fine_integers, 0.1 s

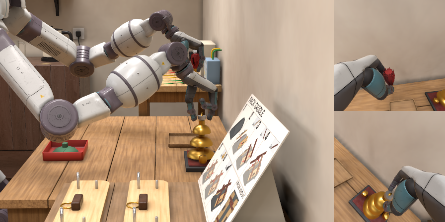R 830 -192 180, -1 -2 -100, 99 13 -1, 21, tips 21 29 153, 23 87 154, 9 54 90. L 859 141 305, 5 -40 -91, -100 -9 -1, 0, tips 22 -44 152, 24 -74 154, 9 -56 78. Base. Camera 492 -1942 590, 12 97 -22, 99 -12 0
83025,-19240,17991,20673,23498,-328,2075,2128,2922,15280,2262,8658,15446,885,5417,8957,85880,14150,30477,20864,-19161,4531,12,2169,-4437,15227,2398,-7378,15383,871,-5602,7850,0,0,0

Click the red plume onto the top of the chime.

83167,-19176,18126,14593,27764,-51,2083,2083,2927,15285,2249,8608,15441,885,5409,9272,85924,14233,30450,20862,-19154,4529,0,2510,-6445,14522,2696,-5484,14697,870,-5608,7846,2,10,-1
